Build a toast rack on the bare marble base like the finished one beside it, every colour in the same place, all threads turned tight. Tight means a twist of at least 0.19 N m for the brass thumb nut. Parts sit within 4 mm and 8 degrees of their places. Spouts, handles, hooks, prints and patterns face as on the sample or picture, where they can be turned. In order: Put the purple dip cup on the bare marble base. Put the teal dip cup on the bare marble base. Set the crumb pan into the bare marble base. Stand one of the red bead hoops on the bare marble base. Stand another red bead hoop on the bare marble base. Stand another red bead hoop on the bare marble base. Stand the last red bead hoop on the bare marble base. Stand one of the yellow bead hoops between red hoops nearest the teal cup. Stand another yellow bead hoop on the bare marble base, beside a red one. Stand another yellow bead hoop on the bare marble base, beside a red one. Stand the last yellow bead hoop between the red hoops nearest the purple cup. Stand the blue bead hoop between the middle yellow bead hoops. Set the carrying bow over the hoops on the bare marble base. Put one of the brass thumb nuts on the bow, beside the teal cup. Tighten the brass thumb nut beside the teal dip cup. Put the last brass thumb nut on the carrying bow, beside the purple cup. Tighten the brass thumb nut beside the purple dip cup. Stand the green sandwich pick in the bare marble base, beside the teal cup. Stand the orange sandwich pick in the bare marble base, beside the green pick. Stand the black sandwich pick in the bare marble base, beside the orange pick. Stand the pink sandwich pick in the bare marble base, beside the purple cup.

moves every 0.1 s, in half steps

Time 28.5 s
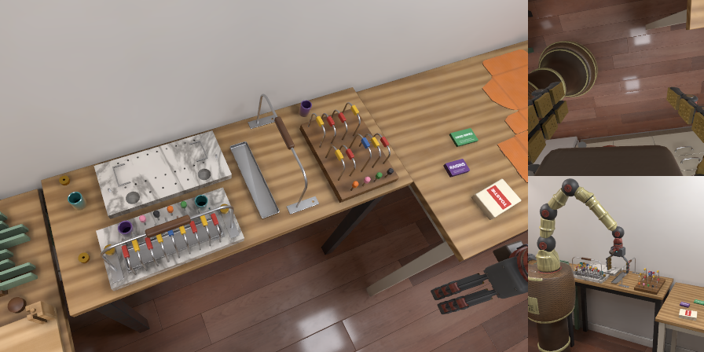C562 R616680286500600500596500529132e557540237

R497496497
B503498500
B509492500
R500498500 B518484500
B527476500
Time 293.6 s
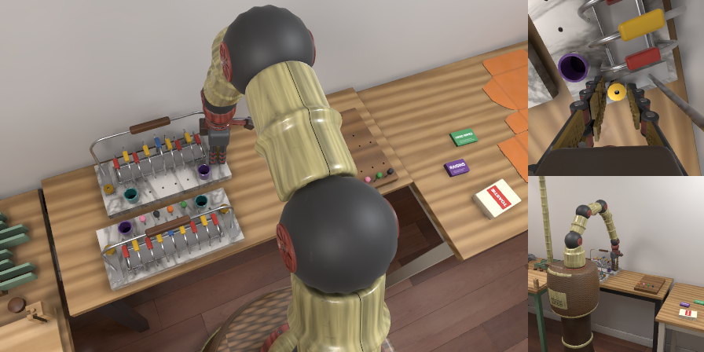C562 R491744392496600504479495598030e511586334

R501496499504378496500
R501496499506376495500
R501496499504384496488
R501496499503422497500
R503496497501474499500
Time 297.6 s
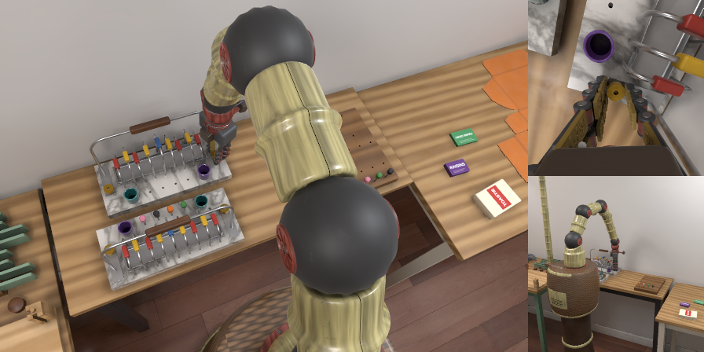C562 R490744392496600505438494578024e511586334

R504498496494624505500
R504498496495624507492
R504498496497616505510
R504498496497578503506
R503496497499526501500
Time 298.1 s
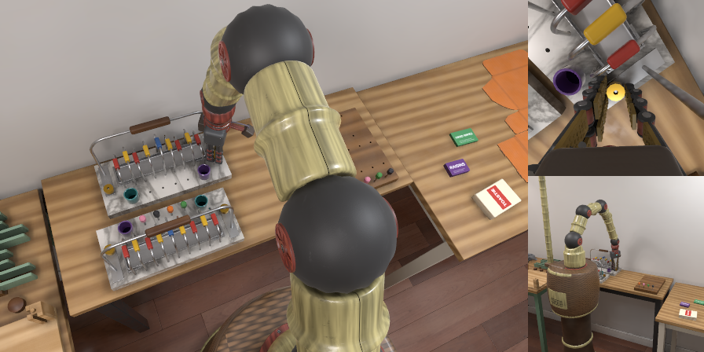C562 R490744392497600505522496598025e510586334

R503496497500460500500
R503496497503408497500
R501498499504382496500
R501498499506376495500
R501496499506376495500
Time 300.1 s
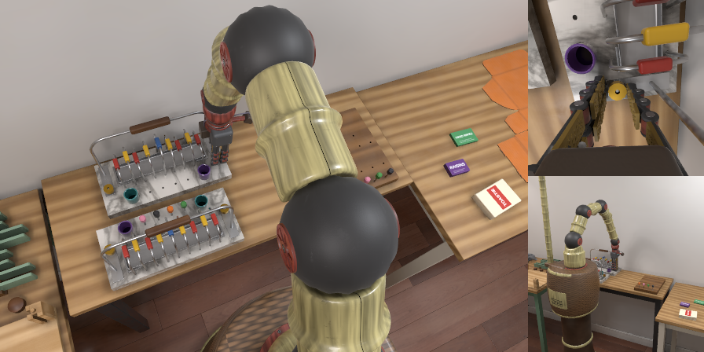C562 R491744392496600504458495591030e511586334

R500496500504376496500
R501496499504384496488
R501496499503424497500
R501496499503468500500
hold
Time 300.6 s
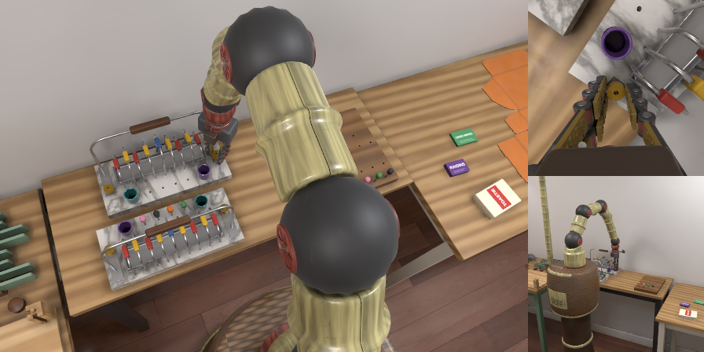C562 R490744392496600504411494544025e511587334

R503498497500498500500
R503498497500500500492
hold
R503498497500508500500
R503498497497550503500
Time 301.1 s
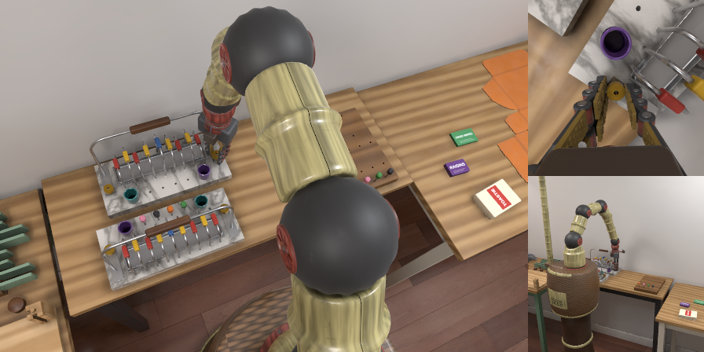C562 R490744392496600504413495549024e511587334

R503498497497594505500
R503498497497618505500
R503496497497624505500
R503496497495624507500
R503496497495616507510
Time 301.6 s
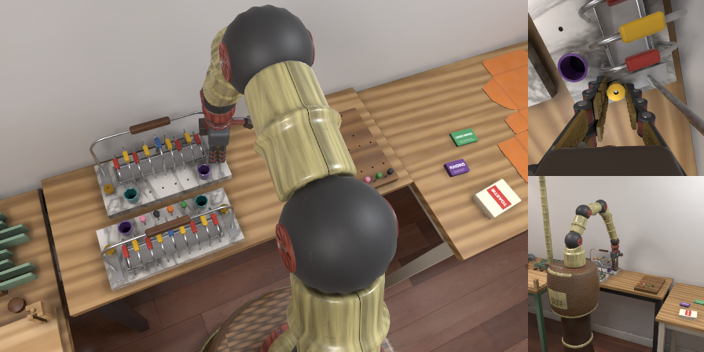C562 R490744392496600505499495600024e510586334

R503496497496578504506
R503496497499526501500
R503496497501458499500
R501496499504406496500
R503496500504382496500
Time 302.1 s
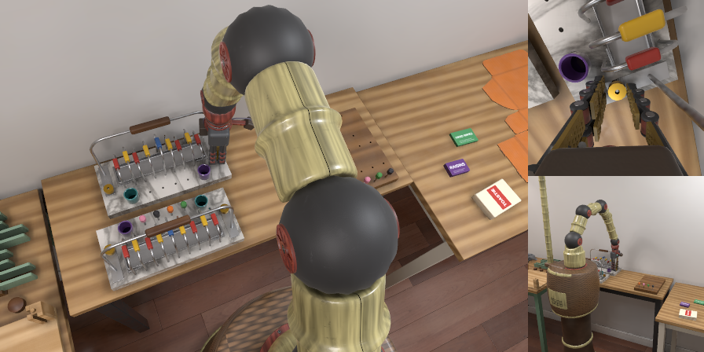C562 R490744391496600504480495598030e510586334

R503498500504376496500
R503496500504376496500
R501496499504384496488
R501496499503424497500
R502498496501474499500
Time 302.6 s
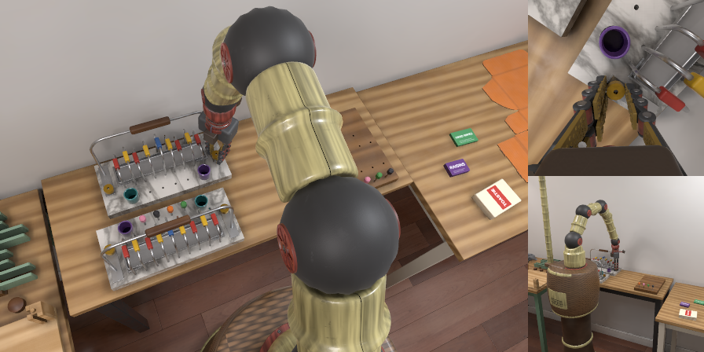C562 R490743392496600504411494546025e511587334

R503498495499540501500
R503498495496594504500
R503498495495620507492
R503498495495626507500
R503498497494626505500
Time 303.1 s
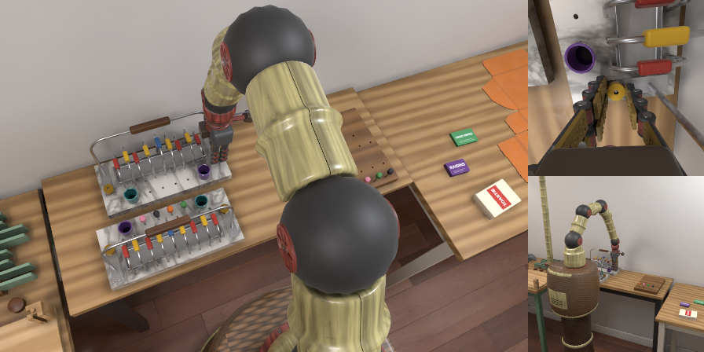C562 R490743392496600505476495597025e511586334

R503498497496620504510
R501496499501486501505
R501496499504438499500
hold
R501496499
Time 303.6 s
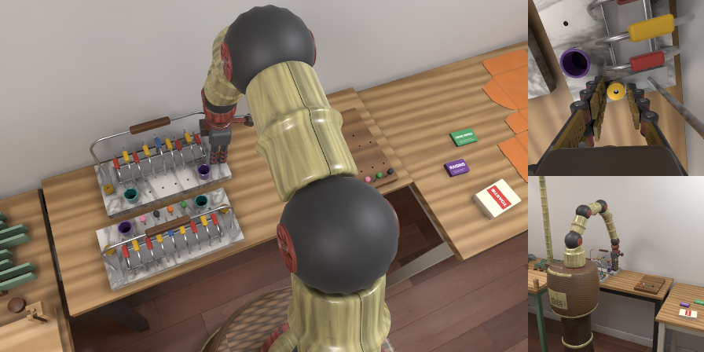C562 R491743392496600505480495598030e511586334

hold
R501498499500500500500
R501498499500486500500
R501498499500472500500
R503496497501464499500
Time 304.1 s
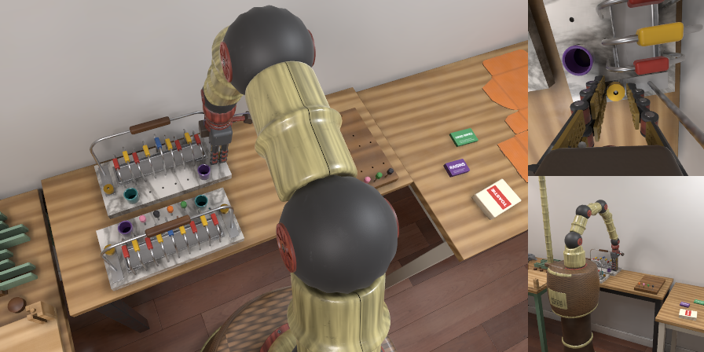C562 R490744392496600504468495595030e511587334

R503496497501462499500
R500496497501460499500
R501498499501462499485
R501498499501474499500
R501498499500488500500
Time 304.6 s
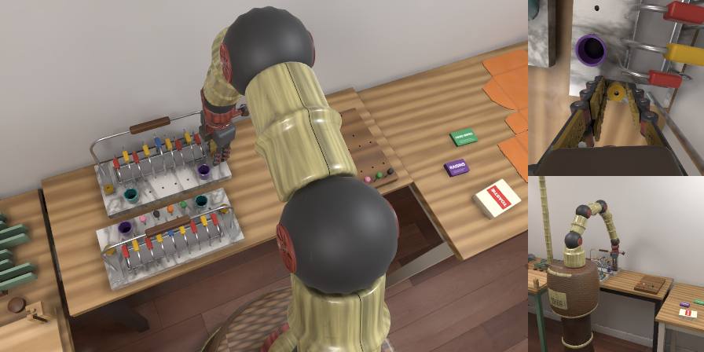C562 R490744392496600504442494581030e511587334

R501496499500496500500
hold
hold
hold
hold
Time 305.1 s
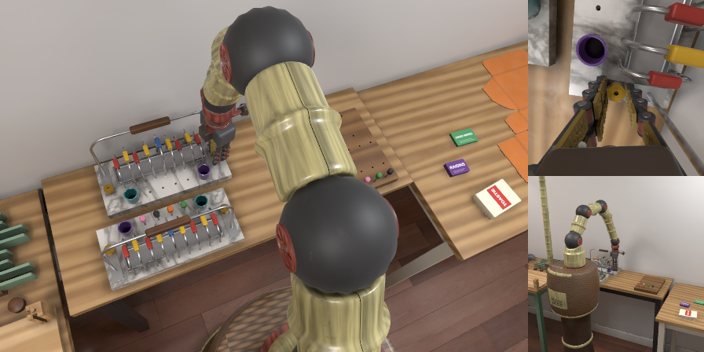C562 R490744392496600504441495580024e510587334

hold
R503496497499512501500
R503496497499524501500
R503496497499530501500
R503496497500530503500
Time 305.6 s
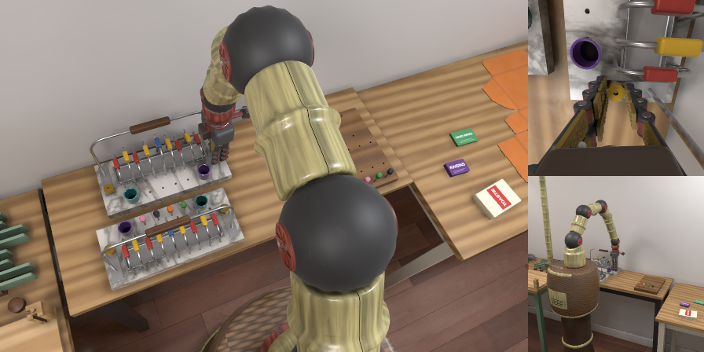C562 R490744392496600503454495589024e510587334

R503496497500524503500
R503496497500516500500
R502496496500512500500
R502496496500510500500
R502496496500510503500
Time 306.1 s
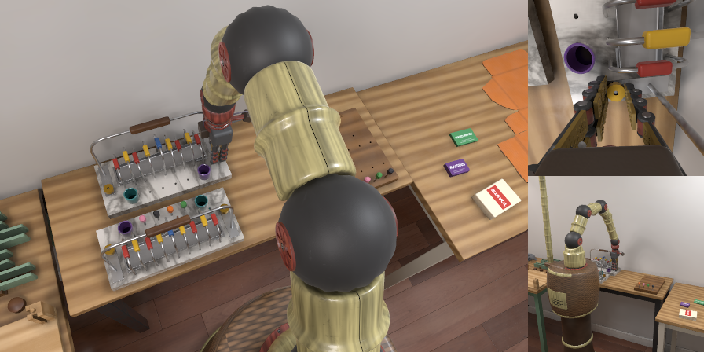C562 R490744392497600504465495594024e510587334

R503496497500510503500
R501496499500500500500
hold
hold
hold
hold
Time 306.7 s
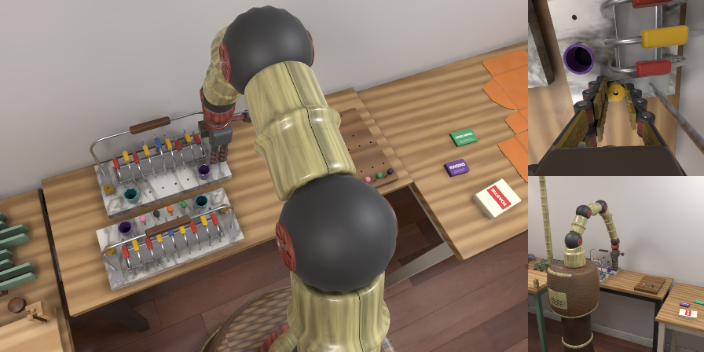C562 R490744392497600504467496594024e510587334

R503496497501510501500
R502494496501524501500
R502494496500532503500
R502494496500530503510
R502494496500522503507
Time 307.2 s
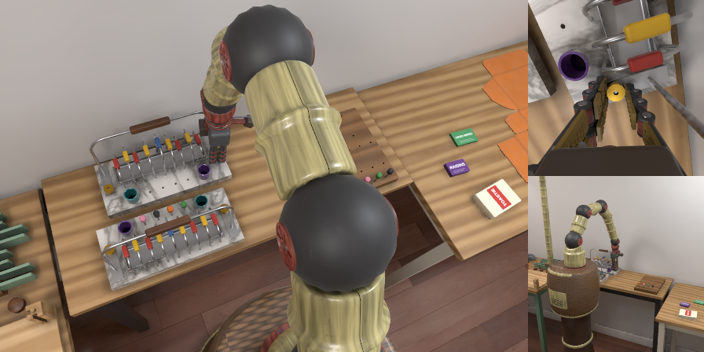C562 R490744392496600505486495599024e510587334

R502494496500514500500
hold
hold
hold
hold
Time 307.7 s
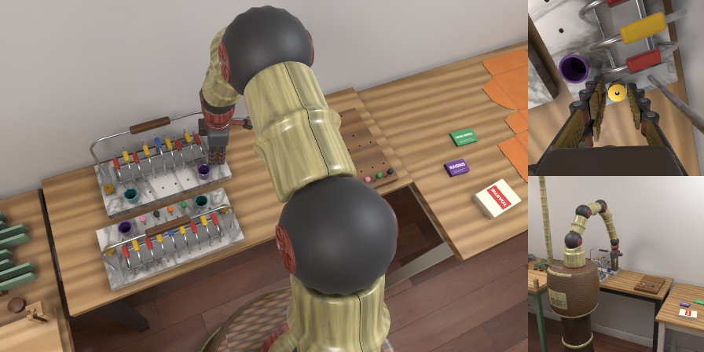C562 R490744392497600505490495599031e510586334

hold
hold
R503482497
R506466497501500501493
R520458498
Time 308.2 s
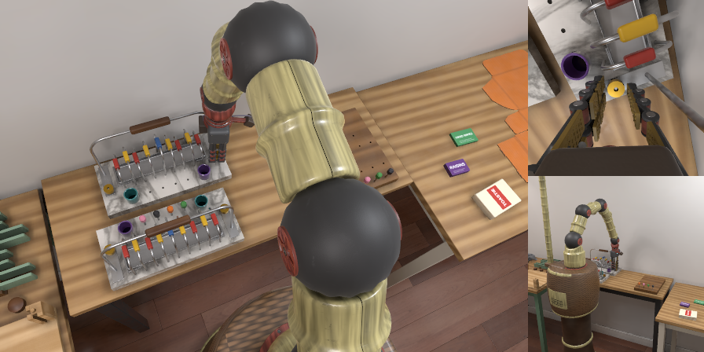C562 R491740392496600505490494599031e511584333

R541464492499502501500
R570472491497510500500
R593478490499518499500
R607482488499526499500
R611484486499534499500
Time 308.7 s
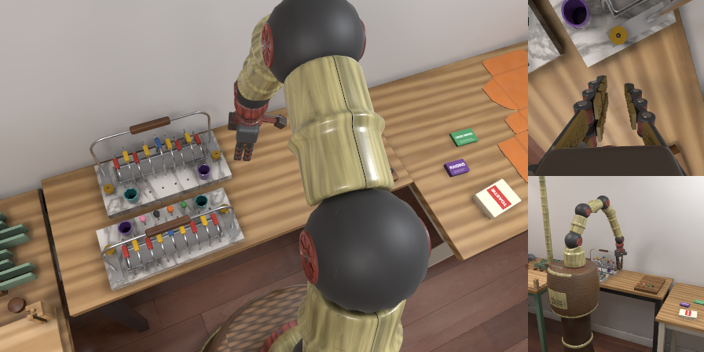C562 R512734389497600505504496600024e522577331

R613488485499538499500
R611488484499540499500
R611488484497542497500
R611488484497542497500
R611488484497542497500
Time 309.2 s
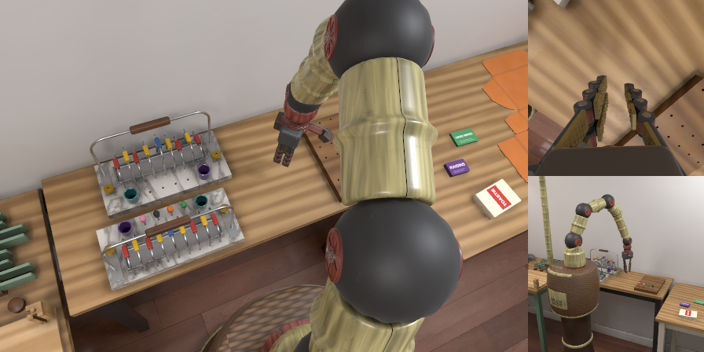C562 R540732386499600504540497592024e538573329

R611488484499542499500
R610488485499542499500
R610488485497542500500
R610486485496544498500
R610488485497544497500
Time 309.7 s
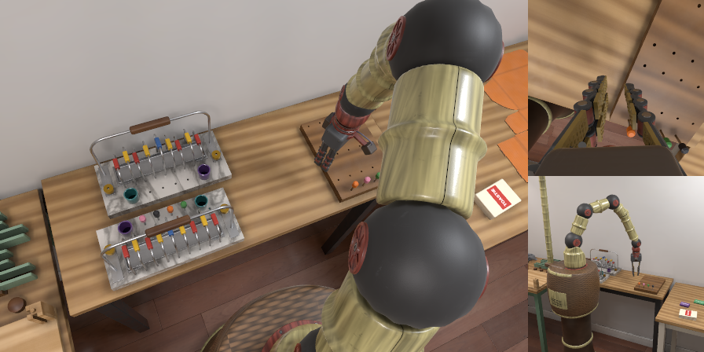C562 R569729382499600502571499570024e555572326

R609488483499542499500
R610488485499540499500
R610486485499536499500
R604490485499530499500
R593496487499520499500
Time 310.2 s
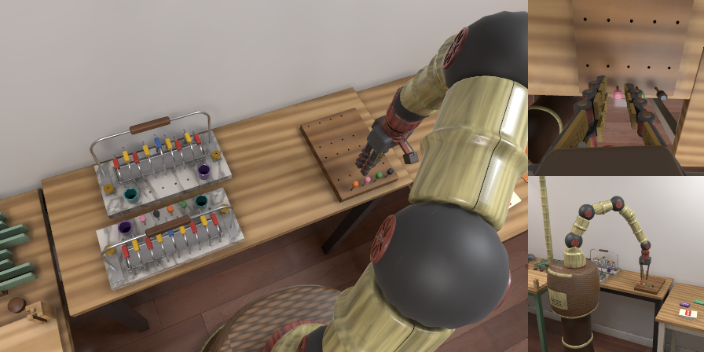C562 R597727379499600501590500544024e571573323

R579502489499512499500
R551512492
R524516494500502497500
R506516495
R499508499
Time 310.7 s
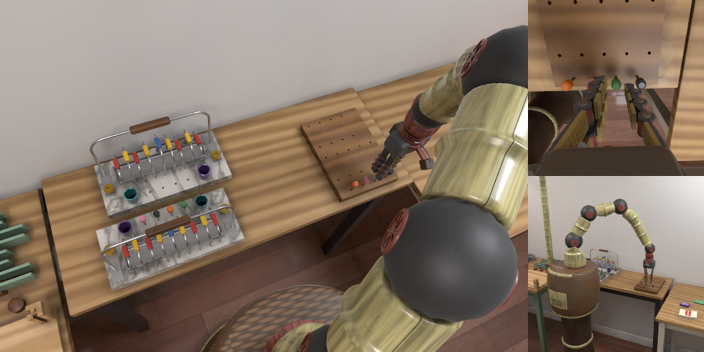C562 R607731378500600500591500541024e578577323

R497504497
hold
hold
hold
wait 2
R495496497
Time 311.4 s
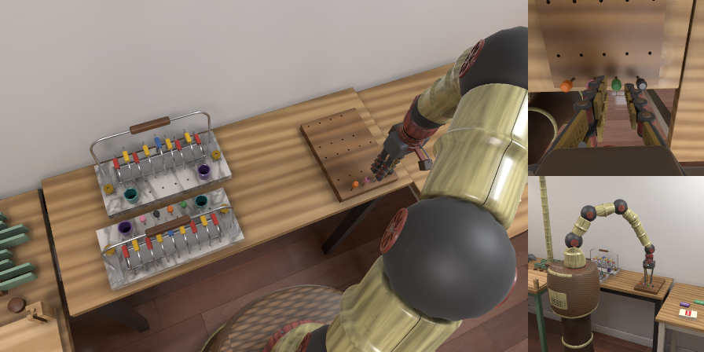C562 R607732378500600500591500541024e578578324

hold
hold
hold
R499508499
R500520500
R500530497
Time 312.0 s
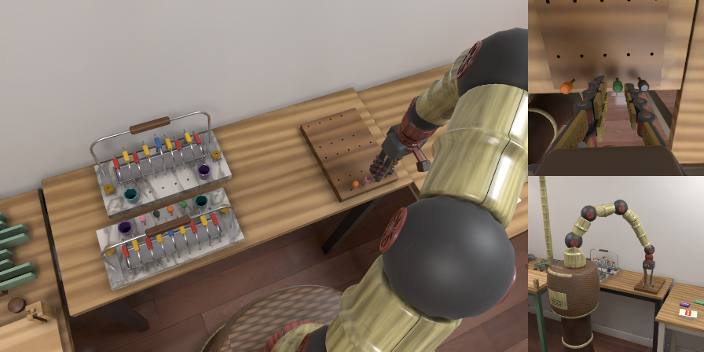C562 R607734378500600500591500541024e578579325

R501528499500500500500
R500520497
R499508499500500500476
R497502497
hold
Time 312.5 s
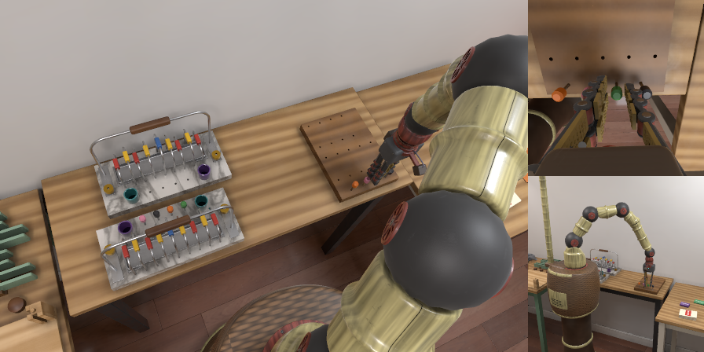C562 R607739378500600500591500541024e579583327

hold
hold
hold
hold
hold
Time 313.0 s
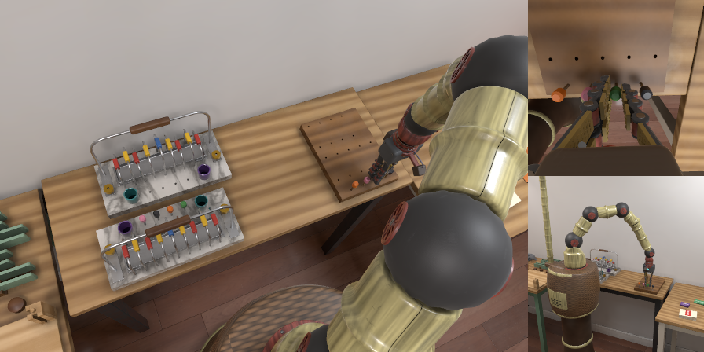C562 R607739379500600500591500541014e579583327

hold
R497480497
R497462497
R497442497
R497432497
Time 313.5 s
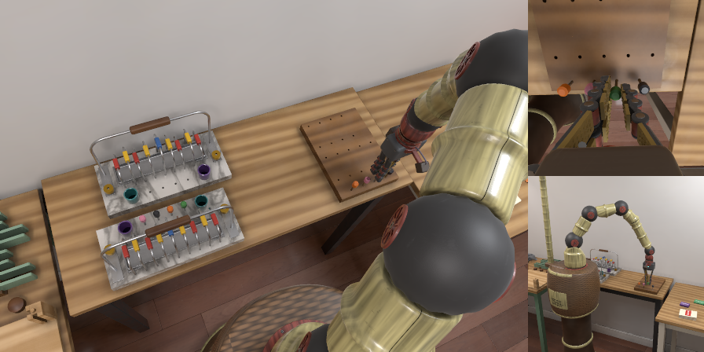C562 R607733378500600500591500541013e578579324

R486420496
R470418497
R441432494
R417452491
R397476487
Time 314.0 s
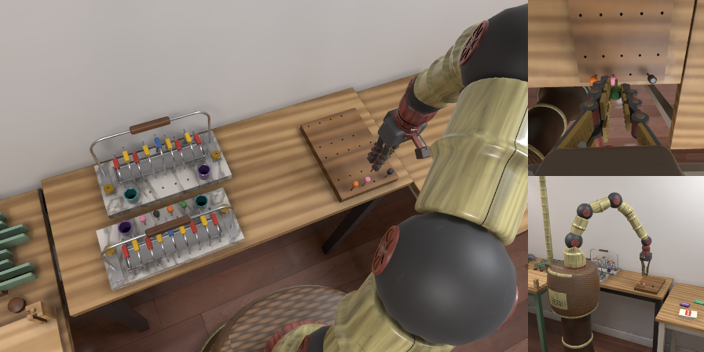C562 R596716377501600500591499541013e569565318

R389494487
R386504487
R387504488
R387504488
R386506487
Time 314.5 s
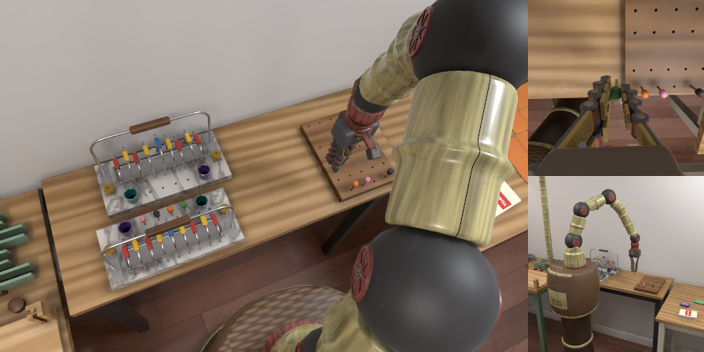C562 R567717374501600500591499541013e553561317

R385504488
R385504488
R385506485
R386506487
R386504489501502501500
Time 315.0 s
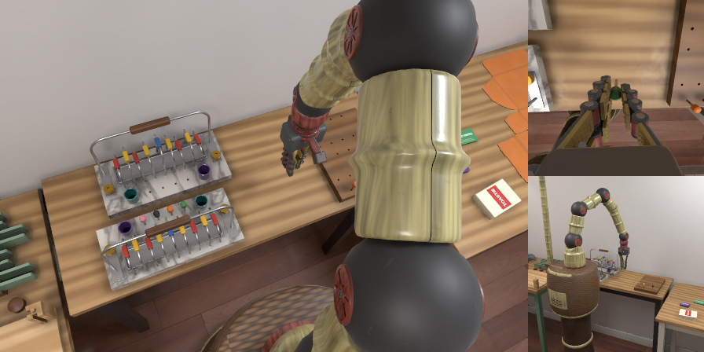C562 R538719371501600500591499541013e537561317

R386504489
R385504488
R386506487
R387504488
R387504488
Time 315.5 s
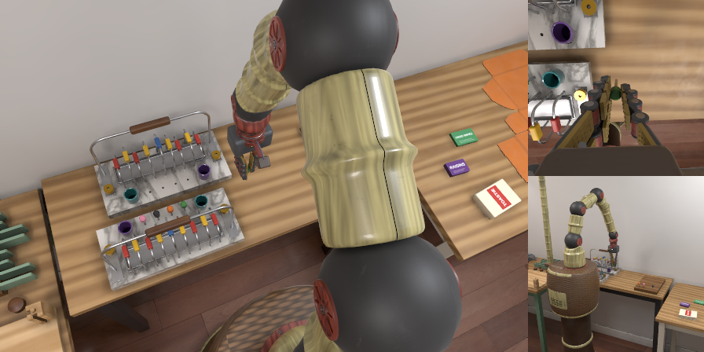C562 R508721368502600500592498540013e520562316

R386504489
R387506488
R389506490
R389504490
R389504490
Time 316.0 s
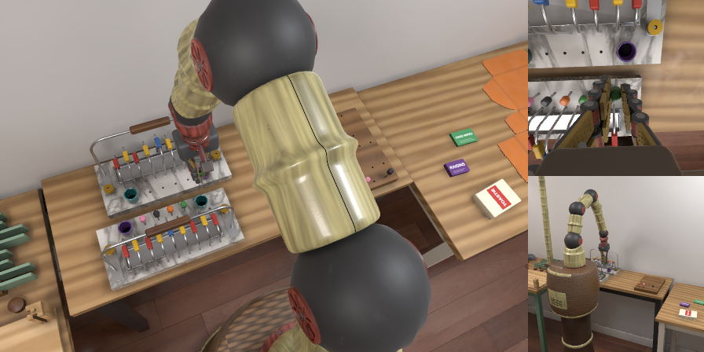C562 R479723365502600500592498540013e504566315

R389504490
R389508490
R394508490
R414514491
R435516494
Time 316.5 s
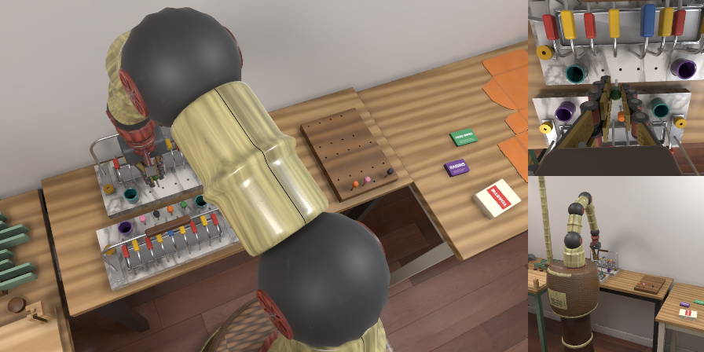C562 R451726363502600500592498540013e488572313

R463518495
R486518499
R499514499
R501510499
R501502499501500501500
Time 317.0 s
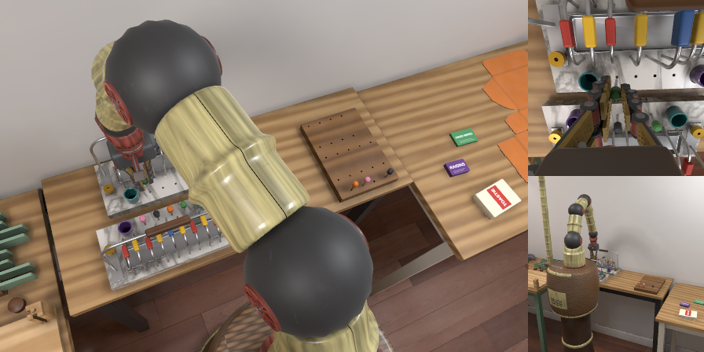C562 R446731362501600500592499540013e485576314

hold
hold
hold
R503496500
R504496502
R507496502
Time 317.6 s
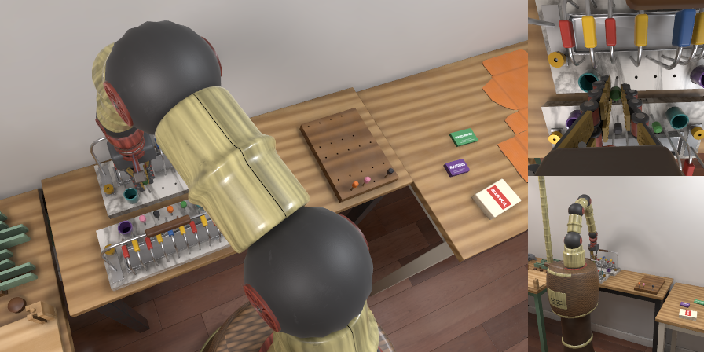C562 R446731362500600500592500540013e485577314

hold
hold
hold
R501498499
R501500499
R501502499
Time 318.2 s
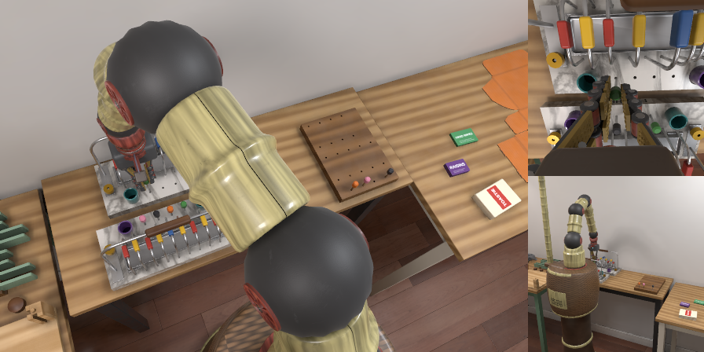C562 R447731363500600500592500540013e485577315

R501502499
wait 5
R503496497
hold
hold
hold
R503500497
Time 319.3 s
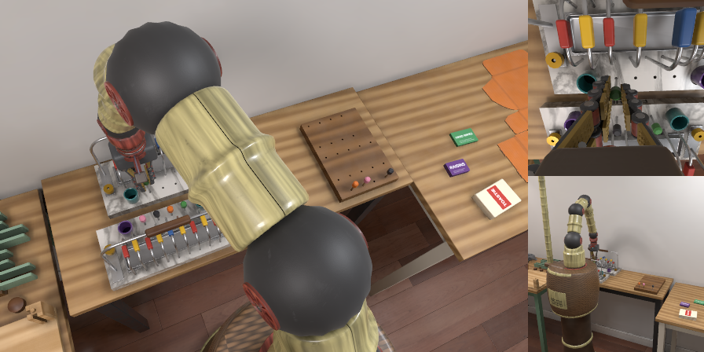C562 R447732362500600500592500540013e485577315

R503504497
R503508497
R501508499
R503508497
R504508499500498503500
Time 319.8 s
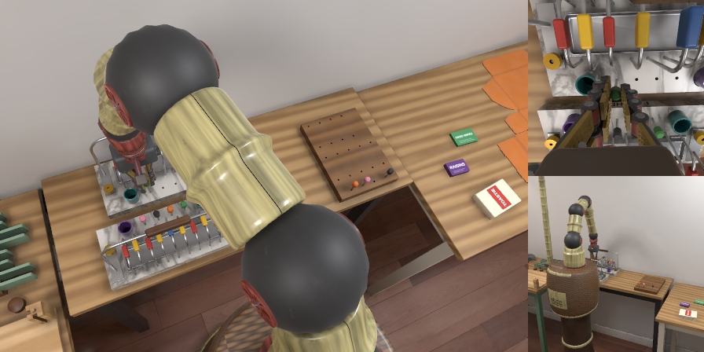C562 R446735362500600500592500540013e484579315

R506510497
R504510499500500503500
R504508499500502503500
R504508499500500503500
R503508497500500503511
